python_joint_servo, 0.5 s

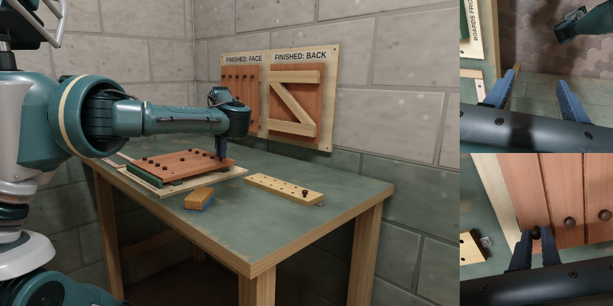R joints 81 52 -74 84 -96 98 -119, 519 -323 73, 0 0 -100, 50 87 0, 14. L joints 91 37 -78 132 -82 99 -32, 303 104 116, 1 0 -100, -80 61 0, 61. Torso joints 312. Base. Camera -481 -709 361, 91 32 -26, 33 -94 -1
right.servo_j([1.411, 0.902, -1.289, 1.467, -1.682, 1.716, -2.076])
right.gripper.move(0.014)
left.servo_j([1.589, 0.644, -1.370, 2.295, -1.426, 1.724, -0.559])
left.gripper.move(0.061)
torso.move(0.312)
base.move(0.000, 0.000, 0.000)

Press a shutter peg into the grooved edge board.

right.servo_j([1.363, 0.901, -1.305, 1.459, -1.704, 1.662, -2.084])
right.gripper.move(0.000)
left.servo_j([1.589, 0.641, -1.371, 2.289, -1.426, 1.725, -0.562])
